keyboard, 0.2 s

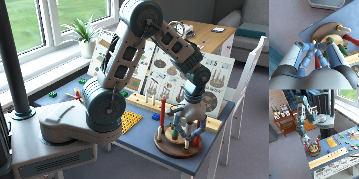R 206 645 785, 0 100 0, 28 0 96, 7, tips 0 -11 157, 14 0 157, 0 14 157, -12 0 156. Base. Camera 757, 0 50 87, 100 0 0

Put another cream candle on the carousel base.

> f1 x7 thumb 0 -5 5 index 7 0 8 middle 1 7 8 ring -7 1 8
